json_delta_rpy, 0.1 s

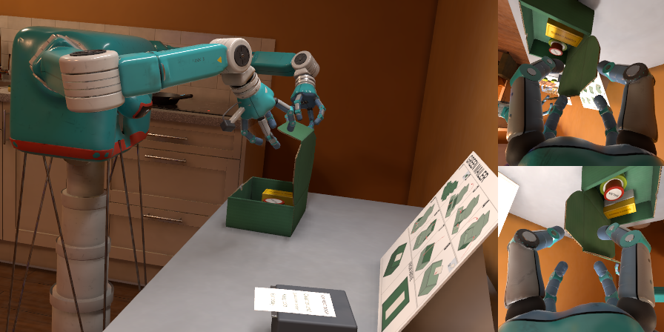R 504 -230 253, 46 49 -74, -19 87 46, 58, tips 0 -36 123, 36 0 124, 0 35 123, -36 0 123. L 575 167 231, 7 -67 -74, 46 68 -57, 58, tips 0 35 123, 37 0 124, 0 -36 123, -36 0 123. Base. Camera 547 -1447 433, -7 98 -21, 99 9 9

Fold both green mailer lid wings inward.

{"right": {"position": {"x": 11.1, "y": -0.6, "z": -12.1}, "rotation": {"roll": -1.9, "pitch": -2.8, "yaw": 6.3}}, "left": {"position": {"x": 4.7, "y": -5.2, "z": -6.6}, "rotation": {"roll": 0.7, "pitch": -4.9, "yaw": -3.8}}}
